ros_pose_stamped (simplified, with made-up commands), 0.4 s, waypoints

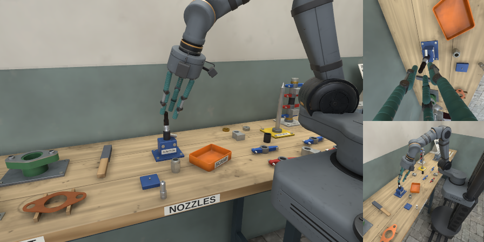R 485 296 165, 32 22 -92, -76 -52 -39, 34. Base. Camera -161 481 354, 90 -31 -32, -33 -94 -2
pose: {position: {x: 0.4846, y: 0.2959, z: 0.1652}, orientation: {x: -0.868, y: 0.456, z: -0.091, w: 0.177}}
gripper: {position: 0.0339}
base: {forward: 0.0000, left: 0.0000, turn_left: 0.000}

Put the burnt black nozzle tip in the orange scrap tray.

pose: {position: {x: 0.4948, y: 0.3029, z: 0.1410}, orientation: {x: -0.868, y: 0.455, z: -0.092, w: 0.177}}
gripper: {position: 0.0322}
base: {forward: 0.0000, left: -0.0001, turn_left: 0.000}
